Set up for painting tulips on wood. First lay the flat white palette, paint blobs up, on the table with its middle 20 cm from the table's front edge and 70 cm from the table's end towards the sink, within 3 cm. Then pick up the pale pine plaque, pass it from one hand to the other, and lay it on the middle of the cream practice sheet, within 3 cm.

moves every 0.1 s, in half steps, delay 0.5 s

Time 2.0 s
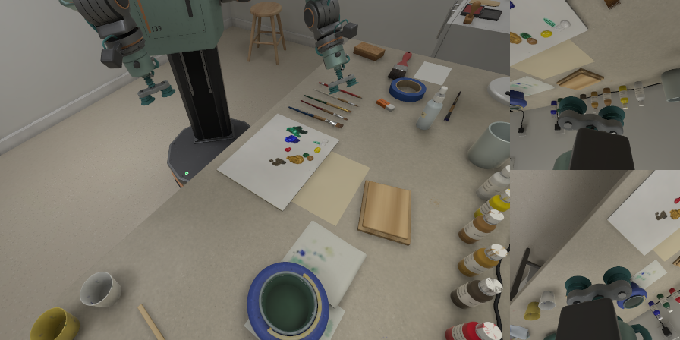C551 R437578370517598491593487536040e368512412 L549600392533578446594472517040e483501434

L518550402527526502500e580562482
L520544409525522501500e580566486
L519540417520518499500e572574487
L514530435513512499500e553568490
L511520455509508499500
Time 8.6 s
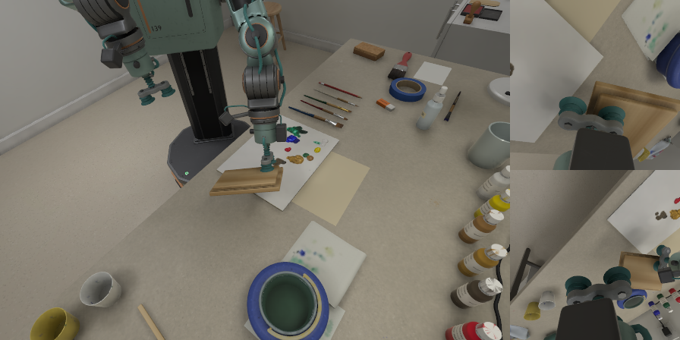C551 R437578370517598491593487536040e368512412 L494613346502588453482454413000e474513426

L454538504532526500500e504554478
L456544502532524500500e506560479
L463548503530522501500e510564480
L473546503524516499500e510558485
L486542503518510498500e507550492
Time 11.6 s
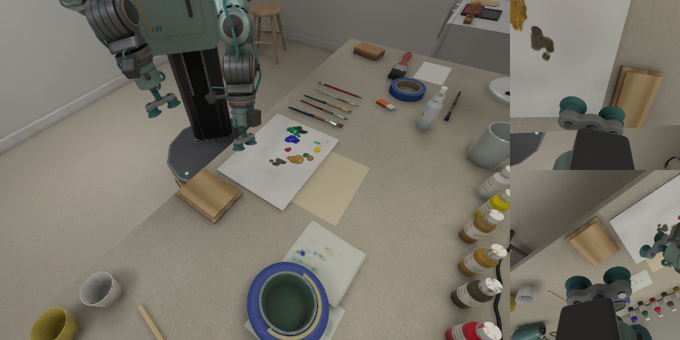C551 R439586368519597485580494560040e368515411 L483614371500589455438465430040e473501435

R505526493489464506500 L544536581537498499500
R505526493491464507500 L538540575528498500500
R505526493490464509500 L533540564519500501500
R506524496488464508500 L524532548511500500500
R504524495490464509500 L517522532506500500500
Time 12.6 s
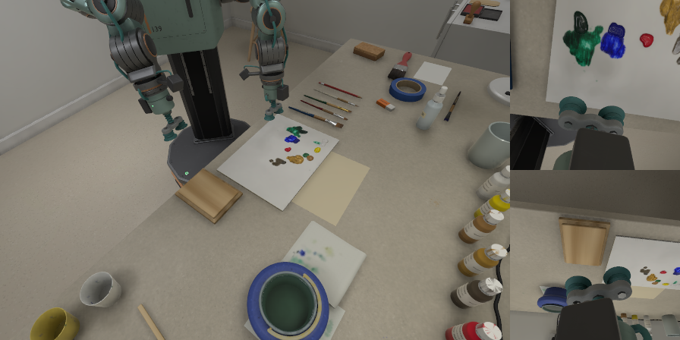C551 R442601365520595477525518595040e372518410 L503625409504598483438489423040e487498437

R507526494496466511500
R505528493496464511500
R505530493496464511500
R505532493496464511500
R507532494498464512500
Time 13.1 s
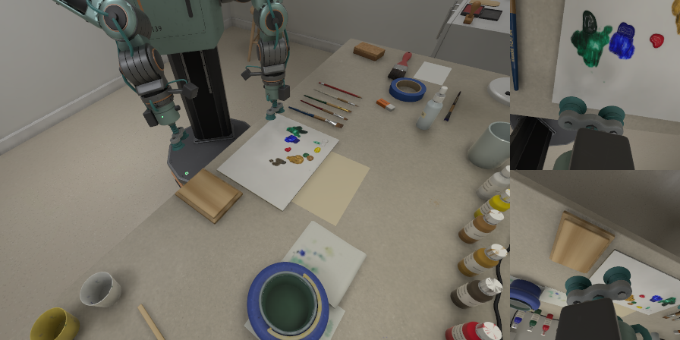C551 R443607364518596477494525597040e376519410 L503626410504598483438489423040e488498437

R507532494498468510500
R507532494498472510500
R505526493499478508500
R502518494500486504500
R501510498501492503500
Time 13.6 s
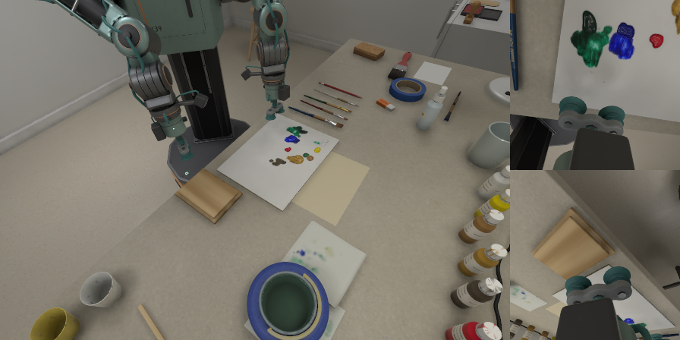C551 R444615362515597479461525588040e382523410 L503626410504598483438489423040e488498437

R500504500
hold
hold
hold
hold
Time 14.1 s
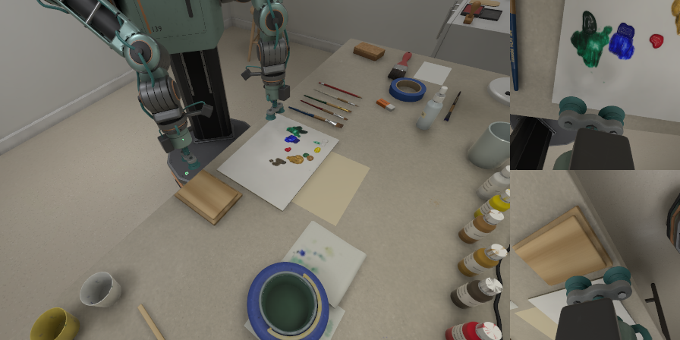C551 R446622360512598482441522578040e389527410 L503626410504598483438489423040e488498437

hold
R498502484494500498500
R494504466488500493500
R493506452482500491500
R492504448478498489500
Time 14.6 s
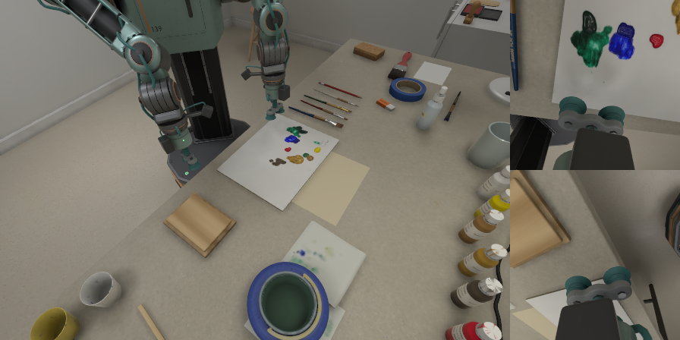C551 R446622360512598482441522578040e389528410 L503626410504598483438489423040e488498437

R493504452480498490500
R493504463486500492500
R497502480
hold
hold
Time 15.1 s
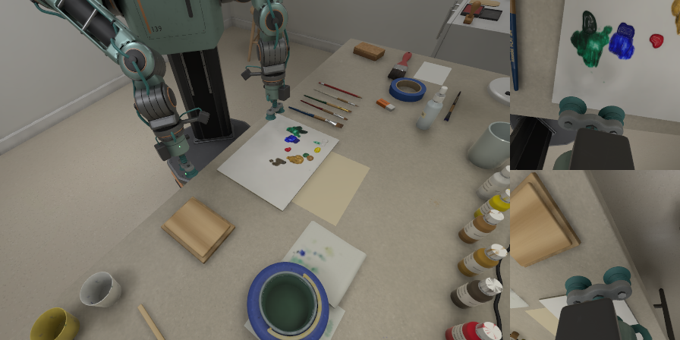C551 R444623351518594471442534574040e386530408 L503626410504598483438489423040e488498437

hold
R498506489506500502500
R497514475510500506460
R497522469517500511500
R498524467522500515500
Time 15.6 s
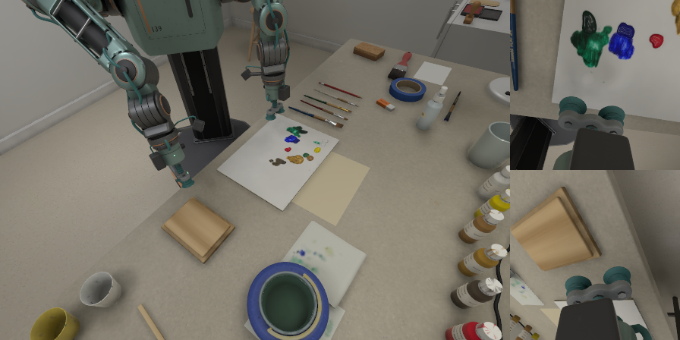C551 R444623346521591465444540572040e385531407 L503626410504598483438489423040e488498437

R497526469524500516500
R499528476520500514500
R499528485515500510500
R503524493510500506500
R504520495
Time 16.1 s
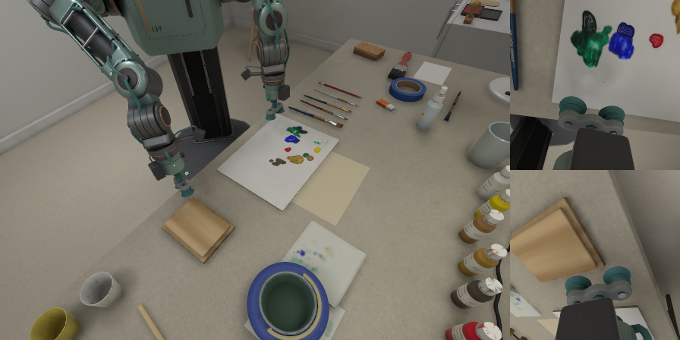C551 R443627340514596476441527576000e392541407 L503626410504598483438489423040e488498437

R501520496
R501514498
hold
R497512501501500503500
R497512501
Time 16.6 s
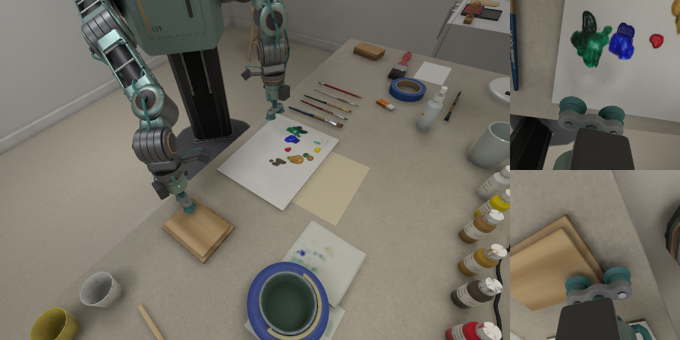C551 R443634337506599490439512579000e404563411 L503626410504598483438489423040e488498437

hold
hold
R496498505
R494486504501500503500
R494474504494502498500
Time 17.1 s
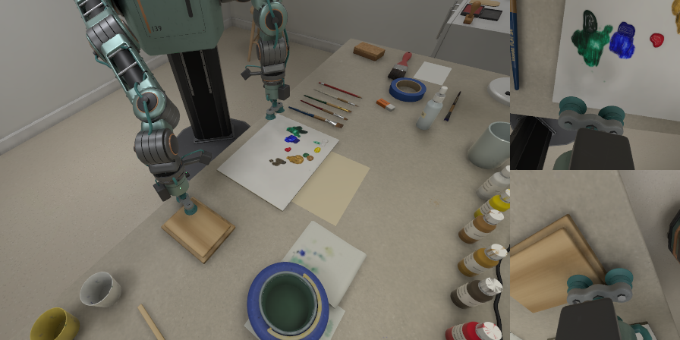C551 R444635336507599488439514578000e404564411 L503625410504598483438489423040e488498437

R493464506486502492500
R493458506478500489500
R496460505475498488500
R501464503475500486500
R502468501479500488500
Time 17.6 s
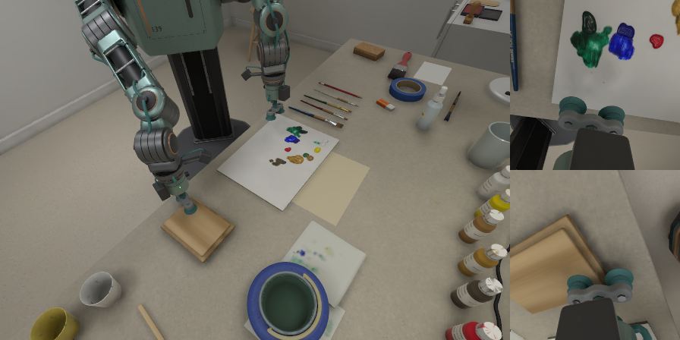C551 R444633336508599486439516578000e404560410 L504626409504599483438489423040e488498437

R503472499486500492500
R501478498493500497500
R500486500
hold
hold
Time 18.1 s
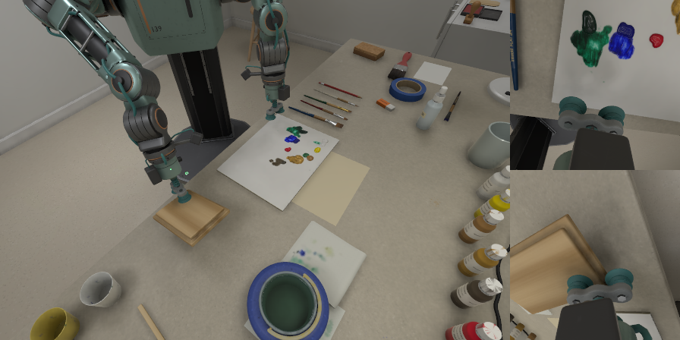C551 R443624337520591463444542571000e387539405 L503626410504598483438489423040e488498437

R499500502505500504500
hold
R496498499 L500502500500500500460
R485492494500496506500 L502514501506500500500
R474486490496492509500 L503526499512500502500
R463480484491486513500 L503534499516500504500
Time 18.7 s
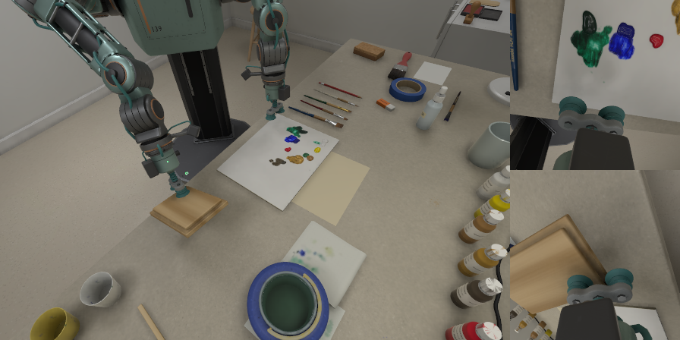C551 R444620336524587457445549568000e383535405 L503626410504598483438489423040e488498437

R459476480487480516500 L503536499519500505500
R457478479486478520500 L502534501518500505500
R454482480484478524500 L500530500512500502500
R454484480484478526500 L500526500506500500500
R454482480484478526500 L500522500
R454484480486480525500 L500512500
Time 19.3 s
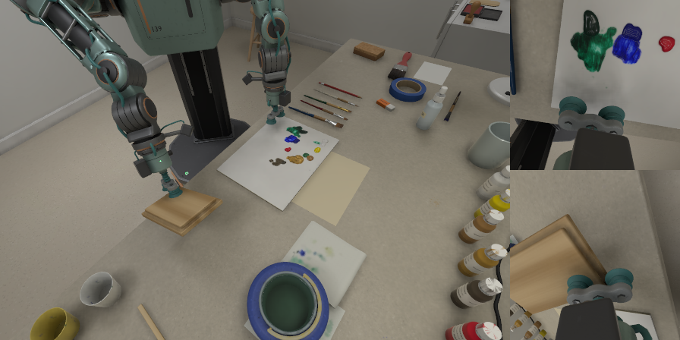C551 R438616333523585453437550559000e379530406 L504631409502600492438495422000e490505432

R459484480487484523500 L500512500
R467488481491488518500
R473488485495494513500
R484494492499498508500
R495498496502502507500
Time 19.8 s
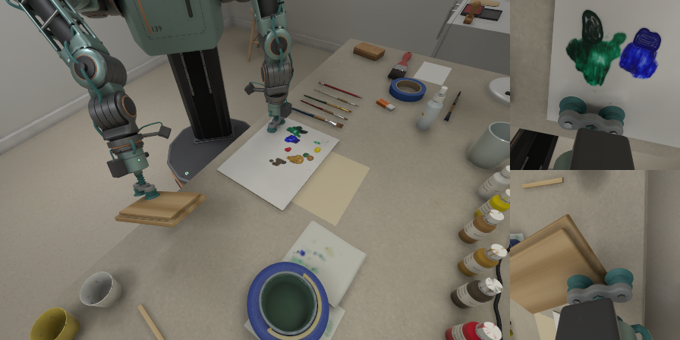C551 R426611328519580443418544535000e375524407 L504637409500600500438500422000e491510428

hold
hold
hold
hold
R501502498
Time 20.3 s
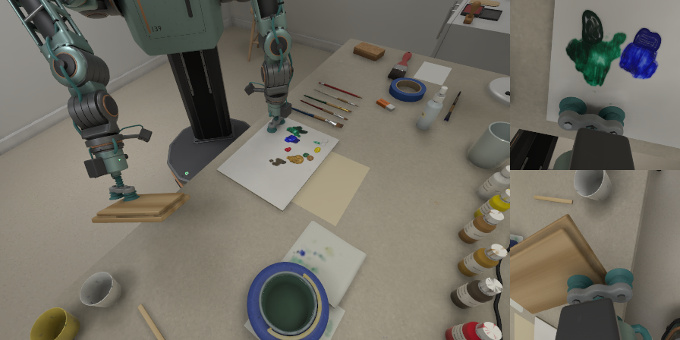C551 R418609325517577438411539523000e373522408 L504637409500600500438500422000e491510428

hold
R503502499
R503502499
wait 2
L500498500
L500486500
L501468498
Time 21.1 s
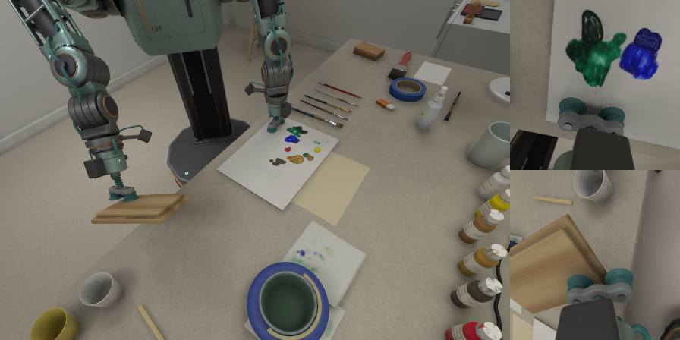C551 R419609325516577438411538524000e374522408 L504638409500600500438500422000e491510428

L500454500
L499452502
L500462500
L501480498
hold
hold
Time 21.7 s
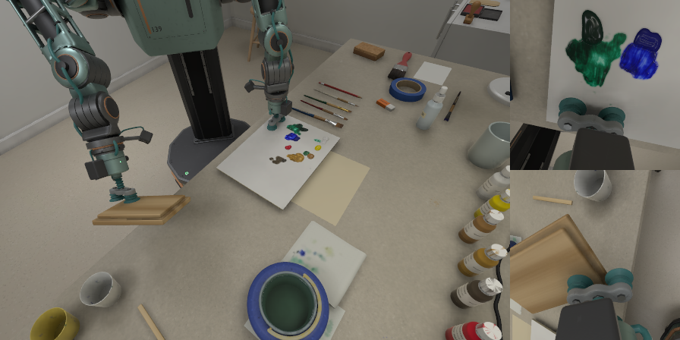C551 R419609324516577439411538524000e374522408 L504634409500600501438501422000e490507430

L500498500
L499498497
L491498484
L480500464
L467500442496500500500
L456498425
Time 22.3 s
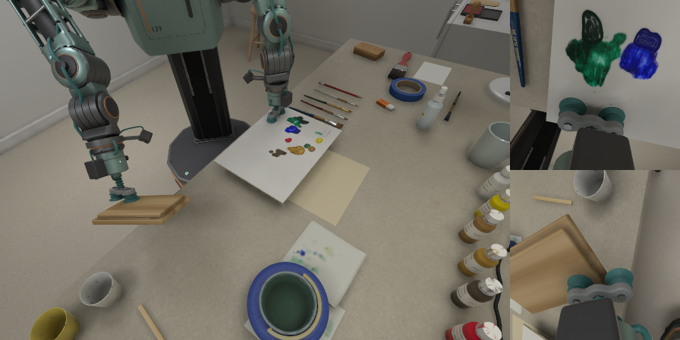C551 R419609324516577439411538524000e374522408 L504627409500600501438501422000e489501434

L450498414
L446498406
L446498402
L446498402
L445500404
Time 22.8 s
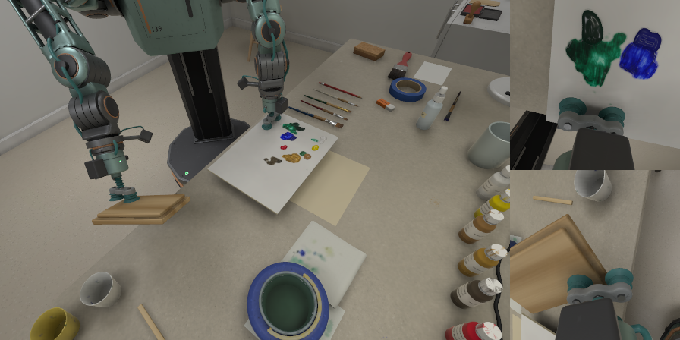C551 R419609324516577439411538524000e374522408 L499627400500600500438501421000e487503433

L445502404
L444504401
L445508404
L450516412
L459524424
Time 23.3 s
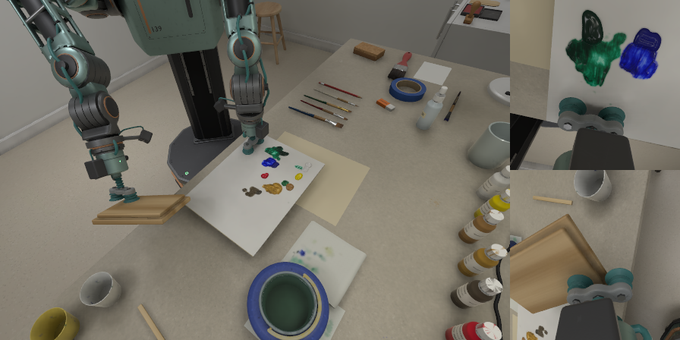C551 R419609324516577439411538524000e374522408 L484627375500600501438501421000e480512426

L475532449
L486536475
L497532492
L501526498500500500530
L503514499
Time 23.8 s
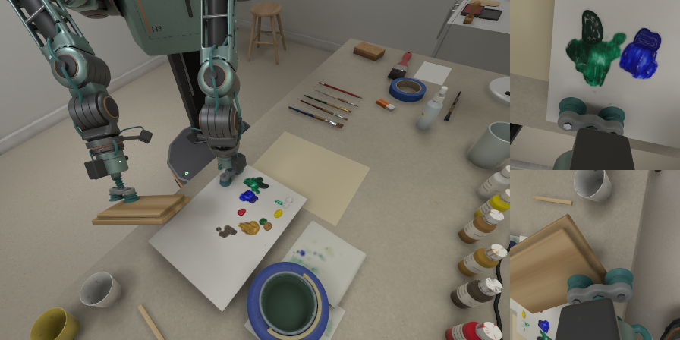C551 R419609324516577439411538524000e374522408 L470630351500600501438501421000e475529418

L501508503
hold
hold
hold
hold
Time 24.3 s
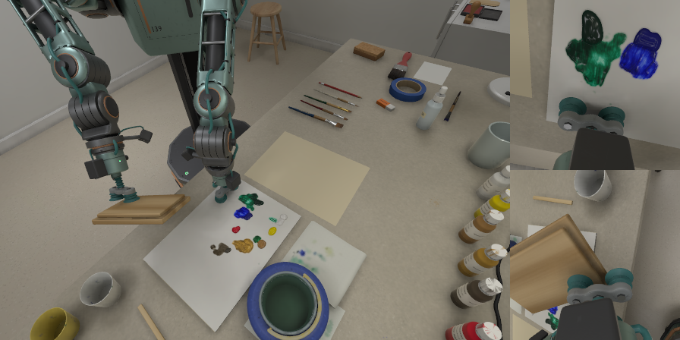C551 R419609325516577439411538524000e374522408 L467637346500600500438500422000e474542415

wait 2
L500502500e509502499
Le516504498
Le520508497
Le517514496
Le517520496
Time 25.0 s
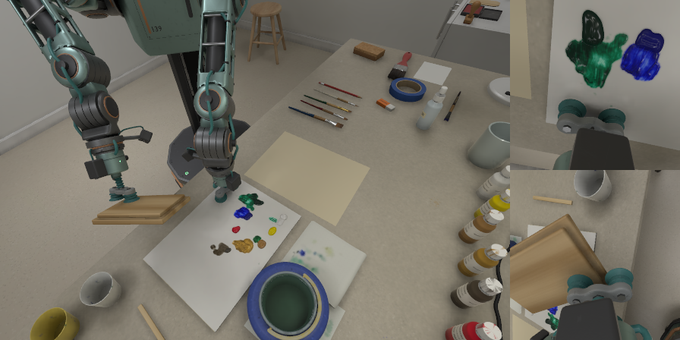C551 R419609324516577439411538524000e374522408 L467638346500600500438500422040e474543414

Le517524496
Le512524496
L499502502e508526497
L499490502498502499500e509508499
L500472500496502499500e512480502
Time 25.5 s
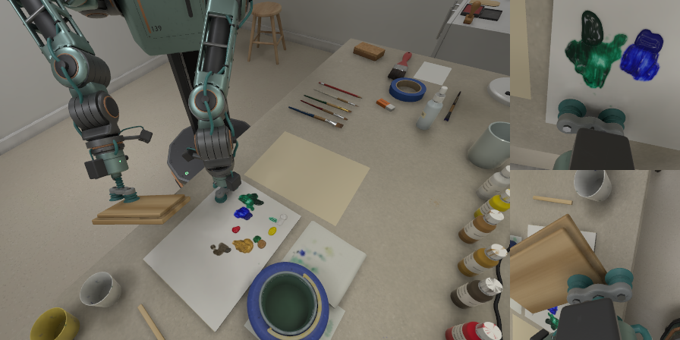C551 R419609324516577439411538524000e374522408 L467638346500600500438500421040e478544414

L502456494490504498500
L504446489479510498500
L506442483472514500500
L510442480468514500500
L509446478467514498500
